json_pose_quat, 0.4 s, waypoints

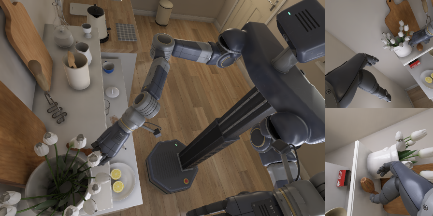R 649 121 1292, 49 -14 -86, 50 86 14, 64, tips 15 8 124, 23 87 126, 6 86 125, -10 40 66, -22 39 60. L 415 368 1506, 26 0 -97, -97 0 -26, 96, tips 15 12 123, 21 -106 124, 4 -106 125, -13 -107 122, -28 -104 102. Camera 637 333 1930, -32 -47 -82, -94 22 25
{"right": {"position": [0.649, 0.121, 1.292], "rotation": [0.267, 0.268, 0.925, -0.001], "gripper": 0.064, "thumb": [0.015, 0.008, 0.124], "index": [0.023, 0.087, 0.126], "middle": [0.006, 0.086, 0.125], "ring": [-0.010, 0.040, 0.066], "little": [-0.022, 0.039, 0.060]}, "left": {"position": [0.415, 0.368, 1.506], "rotation": [0.093, -0.700, 0.702, -0.092], "gripper": 0.096, "thumb": [0.015, 0.012, 0.123], "index": [0.021, -0.106, 0.124], "middle": [0.004, -0.106, 0.125], "ring": [-0.013, -0.107, 0.122], "little": [-0.028, -0.104, 0.102]}}

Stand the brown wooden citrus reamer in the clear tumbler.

{"right": {"position": [0.667, 0.116, 1.240], "thumb": [0.015, 0.007, 0.124], "middle": [0.006, 0.085, 0.126], "ring": [-0.010, 0.040, 0.065], "little": [-0.021, 0.038, 0.059]}, "left": {"position": [0.416, 0.369, 1.506]}}
